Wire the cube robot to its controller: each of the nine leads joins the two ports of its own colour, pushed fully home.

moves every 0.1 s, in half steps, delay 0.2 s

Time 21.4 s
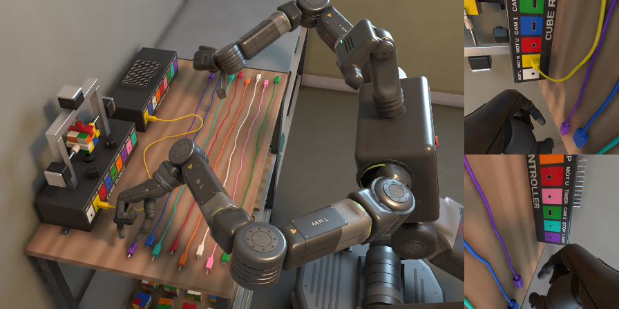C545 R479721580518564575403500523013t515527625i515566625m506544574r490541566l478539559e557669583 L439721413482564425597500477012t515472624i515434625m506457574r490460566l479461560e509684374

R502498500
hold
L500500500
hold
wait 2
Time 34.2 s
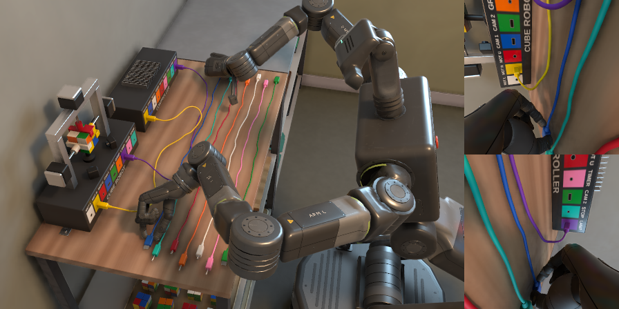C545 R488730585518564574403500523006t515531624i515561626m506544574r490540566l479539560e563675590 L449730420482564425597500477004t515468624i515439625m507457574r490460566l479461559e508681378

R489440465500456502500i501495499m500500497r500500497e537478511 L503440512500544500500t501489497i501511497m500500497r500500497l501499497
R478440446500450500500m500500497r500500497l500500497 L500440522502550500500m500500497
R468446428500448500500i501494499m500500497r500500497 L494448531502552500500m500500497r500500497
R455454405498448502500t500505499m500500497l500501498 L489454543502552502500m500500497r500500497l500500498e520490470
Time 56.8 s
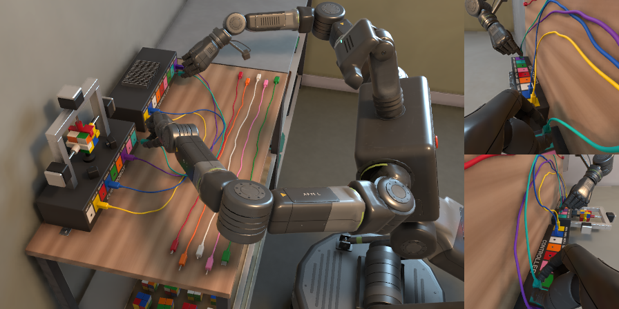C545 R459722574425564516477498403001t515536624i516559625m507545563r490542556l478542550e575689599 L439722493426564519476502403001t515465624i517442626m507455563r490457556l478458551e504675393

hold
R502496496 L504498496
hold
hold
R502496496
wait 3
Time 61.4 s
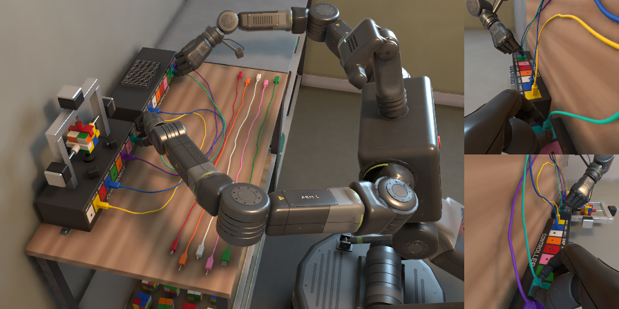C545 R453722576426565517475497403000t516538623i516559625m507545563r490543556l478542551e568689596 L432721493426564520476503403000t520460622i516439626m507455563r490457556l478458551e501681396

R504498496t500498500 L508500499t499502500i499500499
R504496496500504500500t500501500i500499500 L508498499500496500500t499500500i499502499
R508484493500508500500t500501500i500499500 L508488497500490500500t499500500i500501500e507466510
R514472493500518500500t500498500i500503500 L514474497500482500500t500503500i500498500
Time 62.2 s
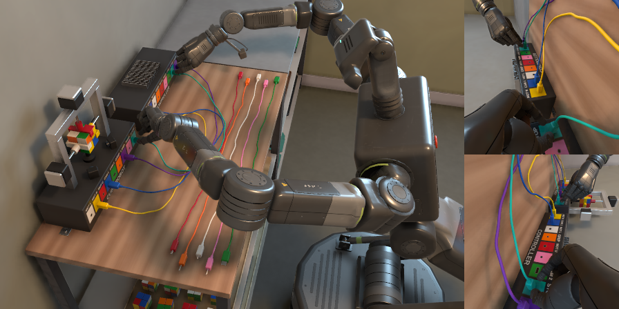C545 R456717575430565528462498408008t516532624i516564625m507544564r490542558l478541552e573684597 L435717493423564509490502400007t519467623i516434626m507456564r490458557l478459552e504670396

R553470490500540498500e536448495 L540470449500458500500m500502505r500499504l500500503
R564474493500542498500r500500502l500500502e539484507 L547472430500456500500t499500500i500501500m500501503r500500502l500500502
R570482499500544500500m500500502r500500502e535514515 L547480410500454500500m499500502r500500502
R570488501500546500500i500499500r500500502e529528518 L546492394500452500500i500501500r500501502
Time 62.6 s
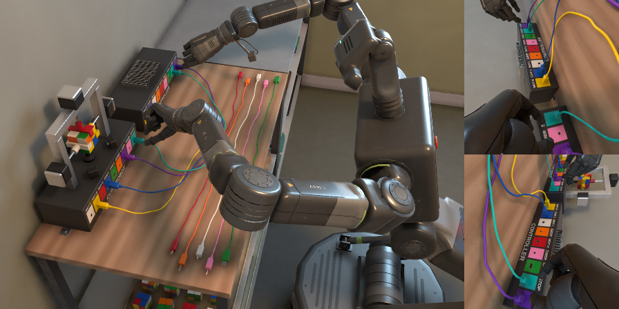C545 R464711574440565546439499421012t515528624i515567625m506543572r490541562l478540557e580670596 L442711485424564487518502402012t516472624i515433625m507458571r490459563l478460557e506667394

R571494505500546500500m500501502r500500502l501500501e523520512 L541500383500452498500l501500501
R571496507500546500500 L538500373500452498500m500499501
R571498509502546500500l500500501 L536502369498454498500
R571504509502546500500r500499501l500499501 L534506367498454498500m500499501l500501501e530504442
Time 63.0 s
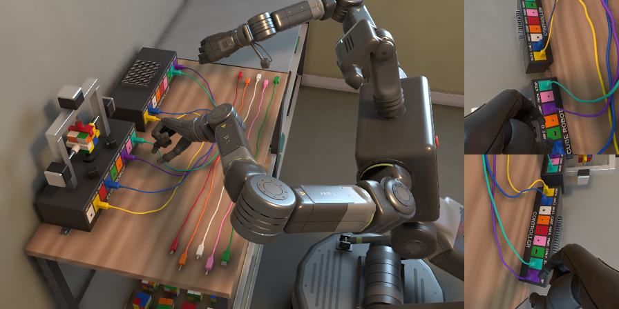C545 R479710576456565562418499443012t515528625i515566625m506543574r490541565l479540558e586674599 L451710464432564464548502412011t515472624i515433626m506458573r490459566l478460558e511663385

R565512509502546500500 L530514369498454496500e530506446
R561520511500546498500 L526522372498452496500e526512450
R553526512500544498500 L523530386498452496500m500500501e517516463
R543530509500544498500 L517534404498452498500e507512481
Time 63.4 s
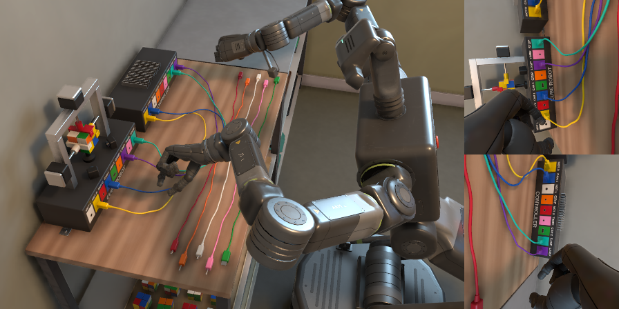C545 R493711579476564573405499470012t515528625i515566625m506544574r490540566l478539560e589674600 L459711437446564445572502431012t515472624i515434626m506457574r490459566l478461559e517664372

R533534508502544498500 L510534425498452498500
R523532506502546498500 L506534445498452498500
R514526505502542498500e444488480 L503528464498458498500
R508518501500534500500e450486478 L502522478498466498500
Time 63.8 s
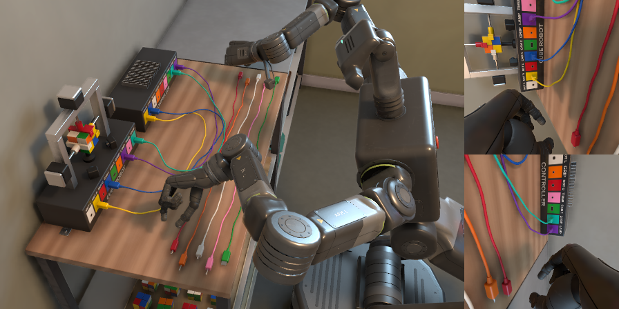C545 R502718581499565576400500499012t515528625i515566625m506544574r490540566l478539560e584673598 L463717419466564431590501457012t515472624i515434626m506457574r490459566l478461559e520666367

R504510500500522500500 L501510488500478498500
R504504500 L502504494500488500500
hold
hold
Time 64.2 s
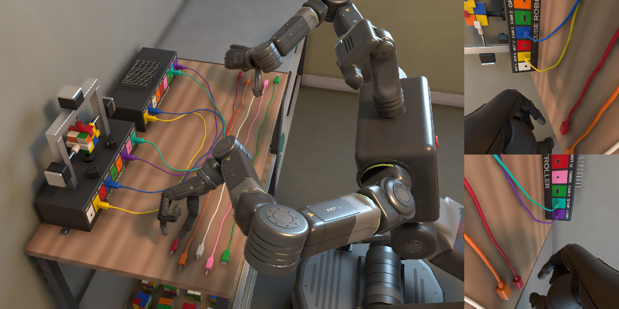C545 R503721582515564575402500520012t515528625i515566625m506544574r490540566l478539560e576671595 L463721415482564425597500477012t515472624i515434626m506457574r490459566l478461559e516667372

L502498500
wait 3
R500498502
L500498500
hold
hold
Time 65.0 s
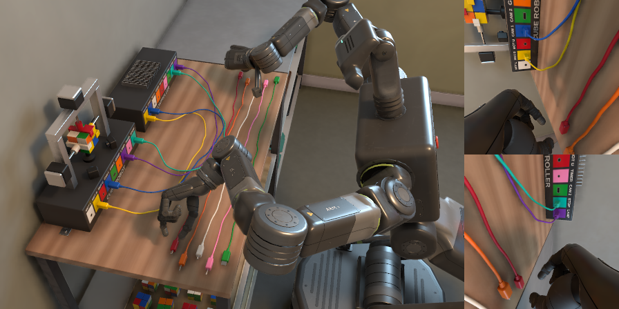C545 R503721582515564575402500520012t515528625i515566625m506544574r490540566l478539560e575671594 L463721415483564425597500478012t515472624i515434626m506457574r490459566l478461559e516667372

L502498500
R502500500t500502500i500498500 L502500500i500502500
R500512500t500504499i500496499 L502514500t500498500i500504499
R498530498t500501500i500498500 L502530500t500500501i500502500
R498538498 L502540500t500498500i500503499
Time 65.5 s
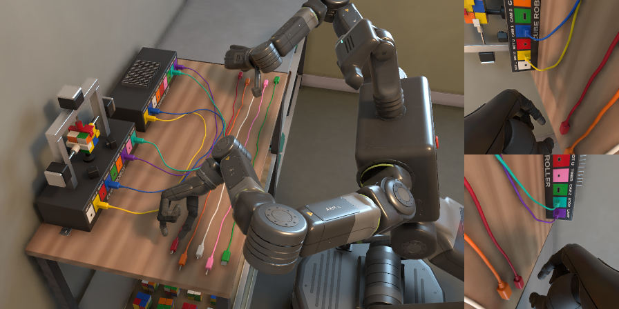C545 R503721582515564575402500520012t515528625i515566625m506544574r490540566l478539560e575671594 L463721415483564425597500478011t515472624i515434626m506457574r490459566l478461559e516667372

R498538498t500501500i500499500 L502538500t500494499i501506499m500500498r500500498l501500498
R498524500t500504500i500495500 L502526498t500496500i500503500m500499500r500500501l501500500
R498514500t500505500 L502514498t500496500i500502501r500500501
Rt500504500i500496500 Lt500498501i500502501m500500501l500500501
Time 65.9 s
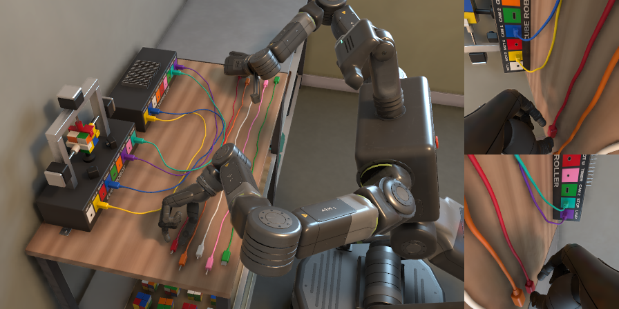C545 R503728582516564575402500520009t515530624i515564625m506544574r490540566l478539560e573674595 L463728415483564425597500478007t515470624i516438625m506457574r490459565l479461559e514671373

Rt500504500i501495500 Lt500496500i501504500
Rt500499500i500495500 Lt500495500i501506500
Rt501504499i501496499 L502498500t500497499i500504499
R500484498500492500500t501509497i501493497m500500498r500501498l501501498 L502484500500510500500t500493498i501508497m500500498r500500498l500500499
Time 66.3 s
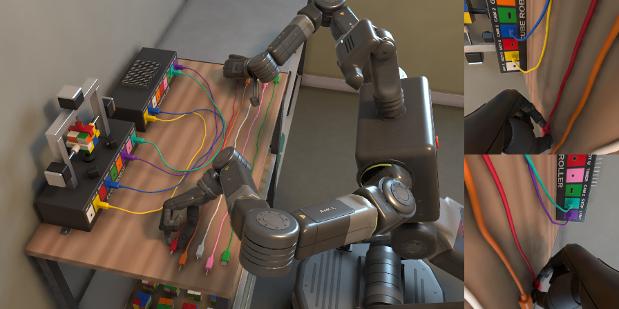C545 R502730582515564575402500520003t515534625i516559626m506544574r490540566l478539560e572674594 L463730415483564425597500478003t515466625i516440626m506456574r490460566l479461559e513672373

R498466494500480500500t502513496i502490496m500500497r500500497 L500468502500522500500t501489496i502512495m500500497r500500497l501500497e522482476
R489446485500464502500t501512496m500500497l501501497 L497448508502538500500t501491497i501508497m500500497e537482457
R482438477500452502500t501512496i502489496m500500497r500500497 L491440515502550500500t501495498i501504498m500500497r500500497e544488448
R465440465500444500500m500500497r500500497l500500498 L480440524502556500500t501494498m500500497r500500497l500500497
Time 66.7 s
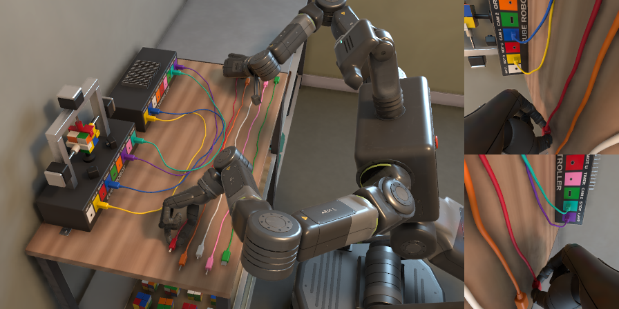C545 R501728582511564576401500515002t515534624i516558625m506544573r490540564l479539558e575674595 L463728415478564426596500471001t515466625i516442625m506456573r490460565l479461558e515670371

R448444452500442500500t501511497m500500497r500500497l500500498e520484500 L466442533500558500500t501493498i501506498m500500497
R429456437498442500500 L455454546500558500500t501492498i501508498m500500497r500500497
R414466426498442502500m500500497r500500497l500501498 L446466554502558502500t501491498i501509498m500500497r500500497l500499498
R406482423498444502500 L440482557502558502500t501490497i501510497m500500497
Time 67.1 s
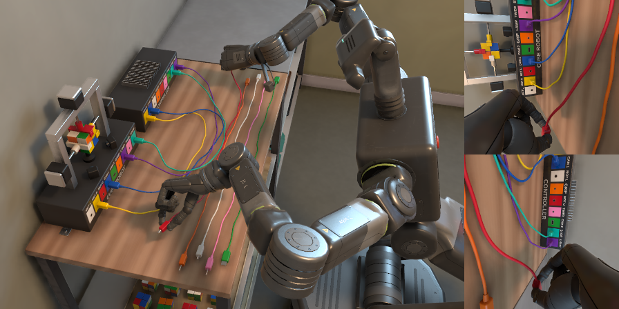C545 R494717575484564575402500480001t515535624i516558625m506544569r490540561l479540555e582672597 L458717420454564439580500440001t515465624i516441625m506456569r490460561l479461555e523669361

R404494425498444502500m500500497r500501497l500501498e448494478 L436496557502558502500t501489496i502511496m500500497r500499498l500499498e492508505
R404508431498444502500e448498478 L434508555502558500500m500500497r500499498
R409514441498444502500m500500497l500501498 L436516551502558500500l500499499
R427522459498448500500r500501499 L445522538502554500500m500499498r500499498l500499499
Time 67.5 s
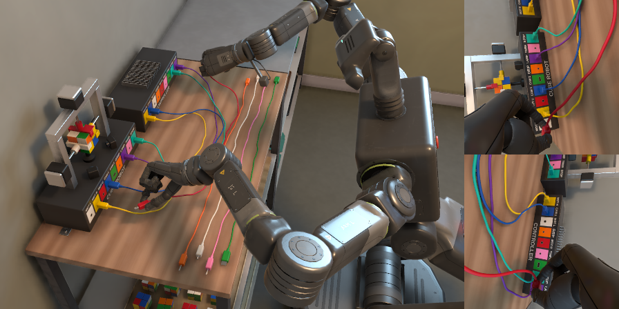C545 R475712560457565563417499444001t515535624i516558625m506544566r490540558l478541553e575670594 L445713432434564461551500414001t515465624i516442625m507456566r490460558l479460553e524671360

R446524476498454500500 L456522525502548500500
R461522489500458500500 L467520515502540500500
R472520496500462502500t502511496m500501499r499501499 L475516510500538502500r499498499l500499500
R478516502500464502500 L478516504500536502500t501491497i501509497
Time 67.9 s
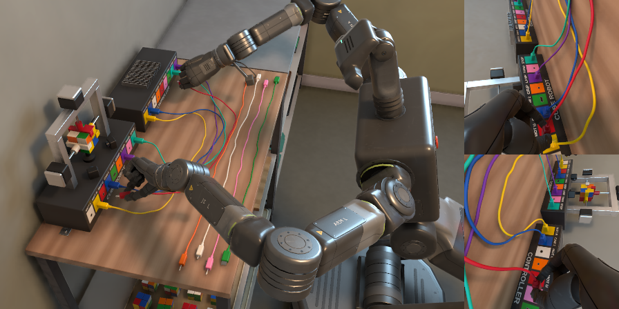C545 R460716550438565544441499419001t515535624i516558625m506544563r490541557l478542551e568670590 L434717441425565488517501401001t515465624i516442625m507455563r490458556l478459551e521671363

R482516503498466502500 L482516501500536502500t501494498i500506498e480576496
R486512505498468502500 L488514501502534500500t501492498m500500501r500500501e480584498
R492512505500470502500 L492512501500532500500t501493498
R496506504500478500500 L494506500500524502500t501493499l501501501
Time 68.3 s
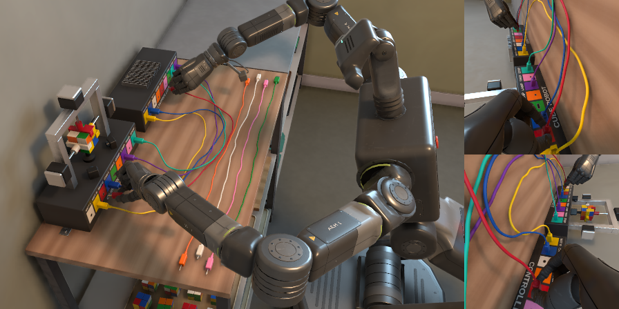C545 R454720549429565528462498407002t515535624i516558625m506545562r490542556l478542551e565673590 L428720443424565506493501400002t515466624i516442625m507455563r490457556l478458551e518679363

R498502502500488500500 L496500502t501495499i501505499m500501502r500501501
R498498500 L498498500r500501502l501501502
Lm500501502
hold
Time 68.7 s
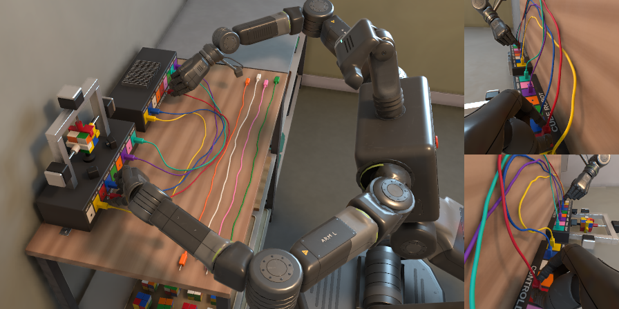C545 R452722549426565516476498403002t515535624i516558625m506545562r490542556l478542551e564683592 L427722443426564519477502403002t515465624i516441625m507455564r490457557l478459552e516689363

hold
R498496500 L498496502500502500500
R494496502500502500500 L494494502500504498500
R492496503 L490496503
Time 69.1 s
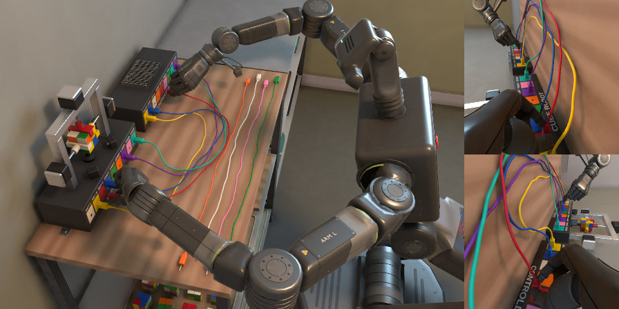C545 R452722549425565516477498403002t515535624i516558625m506545562r490542556l478542551e564683592 L426722443426564519477502403001t516465624i516441626m507456566r490458559l479459553e516689363

R492498503 L492496503
R494498502 L494498502
R496498500 L496496502
hold
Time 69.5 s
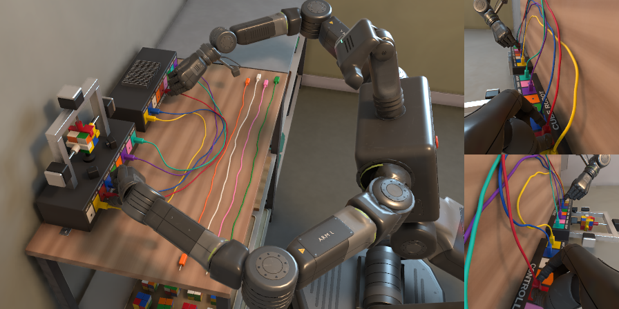C545 R450722550426565517476498403002t515535624i516558625m506545562r490542556l478542551e563683592 L424722444427565520475502403001t516465624i516441626m507456566r490458559l479459553e514689365

R498498500 Li501507498
Lt499493498i501508497
Lt499492498i501509497m500499499r500500499l500500499
Lt499491497i501510496m500499498r500499498l500499498
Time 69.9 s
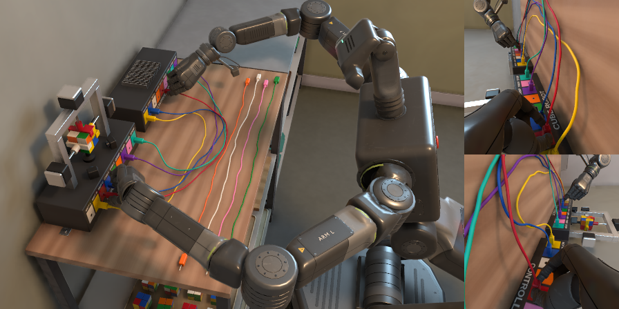C545 R449721550426565517476498403002t516535624i516558625m506545562r490542556l478542551e562684591 L424722444427565520475502403001t516465624i516441626m507456566r490458559l479459553e514689366

R498500502t502520493i503481492m500499501r500501501 L498498500t501482494i503518493m500499499r500500499l500500499
R494500504t503531487i505470485 L494500500t503471487i506529486
R490502507t504534484i507467482m500500501r500501500 L488500501t503466483i507533482m500500499
R487502511 L482502499r500499499l500499499
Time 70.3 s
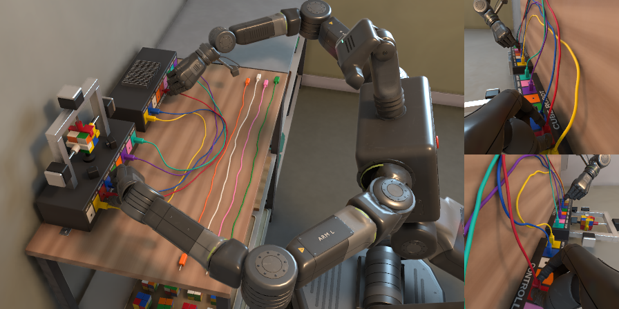C545 R449722550426565517476498403001t516535624i516557625m506545563r490543557l478542551e562684591 L424722444427565520475502403001t516465624i516442625m507455564r490458557l478459552e514689366

R481502513i506467481m500501500 L478502498i507533481
R479502514i507467481m500500499 L476504498t502468484m500500499
R481502513t502532484r500500499 L476502496r500500499
Rt502533483
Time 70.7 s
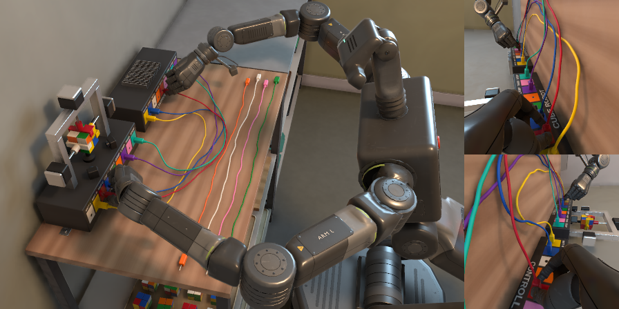C545 R448722550426565516477498403000t517537624i516558625m507545563r490543556l478542551e561685590 L423722444427565521474502403000t517463623i516442625m507455564r490457557l478458551e512690367

R483504513 L480502498
hold
hold
hold
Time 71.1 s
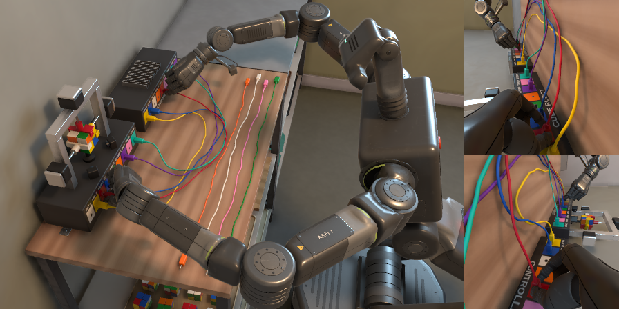C545 R448722551426565516477498403000t518537623i516558625m507545563r490543556l478542551e560686590 L422722444427565521474502404000t517463624i516442625m507455563r490457556l478458551e512691368

R481504517t502533483i507465481 L478502498t503467482i507535480
R480504522t502534482i507465480 L474504498t503466482
R480504522 L474504498
Ri507464479 L478504498i507536479
R485504517
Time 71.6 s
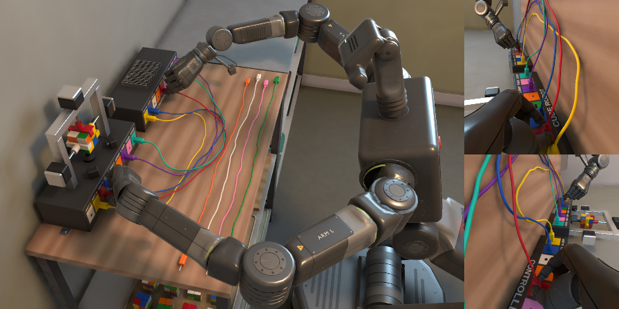C545 R447722551426565516477498403000t518538623i516559625m507545563r490543556l478542551e559687590 L422722444427565521474502404000t517462623i516441625m507455563r490457556l478458551e512691369

hold
Li507537479
R483504519 L479504494
R480506522 L473506492
R485504517t500518493i503479492 L479504494t501482493i503521492
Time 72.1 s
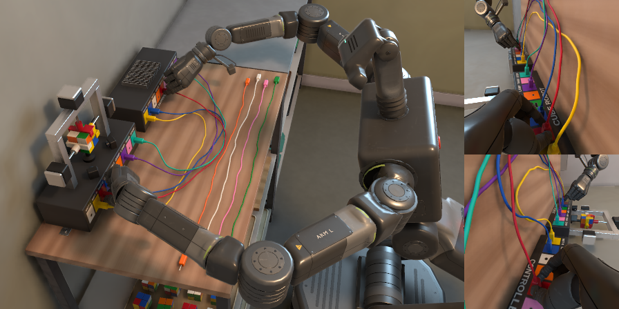C545 R447721551426565516477497403000t518538623i516559626m507545563r490543556l478542551e559687590 L421722444427565521474502404000t518462623i516441625m507455563r490457556l478458551e511691369

R500500502t499499500i500499500 L498500498t500501500i500501500
R506500496t499498501i500499500 L506500502t499502501i500500499
R506500496t499497500i499500499 L506498502500498502500t499503500i500500499
R508492495500508500500t500500499i500499499 L508492501500494500500t499500500i500501500
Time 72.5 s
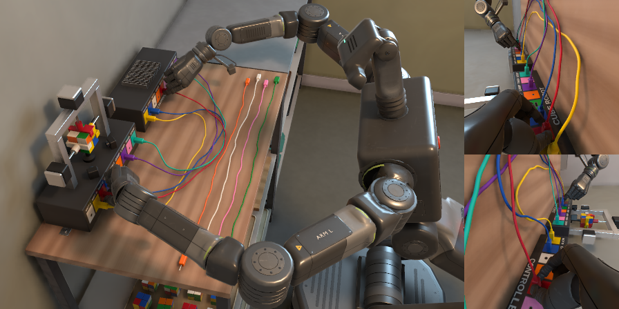C545 R447721552426565516477498403000t519538623i517562626m507545563r490543556l478542551e559687590 L421722444427565521474502403000t518462623i516438626m507455563r490457556l478458551e511691369

R512480495500516500500t500500499i500500499e508454495 L510482501500484500500t500500499i500499500e511468491
R517470493500526500500t500494500i500505500m500500502r500499502l500499501e511426489 L518472499500472500500t500507500i500495500m500500502r500501502l500501501e515450489
R525466492502532500500t498492501i499506500m500499505r500497503l501498503e513412481 L526466498500466502500t498508500i499494499m500501505r500500504l501502503e521432488
R529470492502534500500t497493501i499504500m500499506r500498506l501497504e512420479 L530470496500464500500t498508501i499495500m500501504r500501504l501502506e521424492
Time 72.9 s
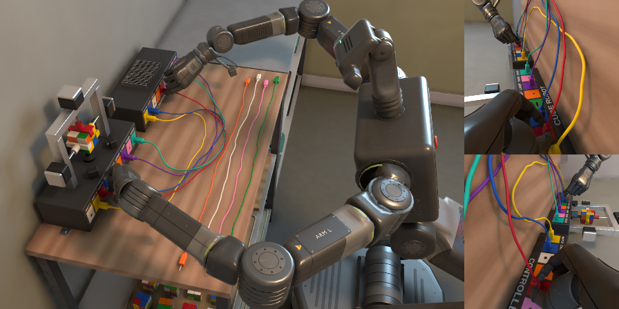C545 R447720551427565522470498405003t518535623i516562625m507545563r490543556l478542551e561682590 L422721444426565516481502402003t517465623i516438626m507455563r490457556l478458551e513689367

R534476493500534500500m500500506r500499504l501499505e513444485 L531474492500464500500t498504501i499499500m500501507r500502507l500501504e524422500
R540478499498536498500i499499500m500501504e518478501 L539476485500464498500t499501501m500502504l500500502e526442494
R550478504498538500500m500501504r500500502l501499503e521500512 L547478480500464498500m500502504r500501505l500500502e525472484
R559476508500540500500r500500502l500500502 L552476474500462500500i500501500m499500502e524490476
